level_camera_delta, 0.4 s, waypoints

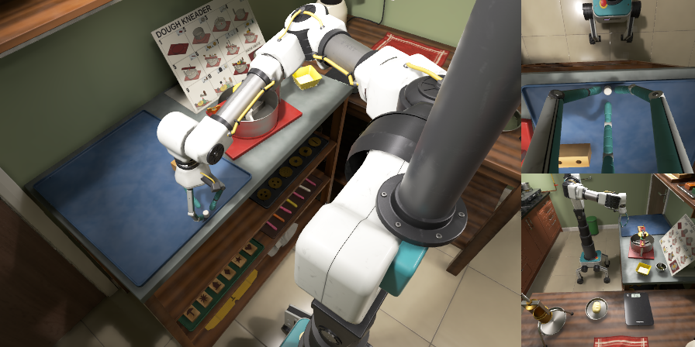R -195 806 533, -1 100 0, -95 -1 -33, 30, tips 0 -21 200, 18 11 200, -19 11 199. Base. Camera 1677, -4 78 63, 100 5 0

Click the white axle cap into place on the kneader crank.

R500514500500500500499t500500499i500500500m500500500 B500500500
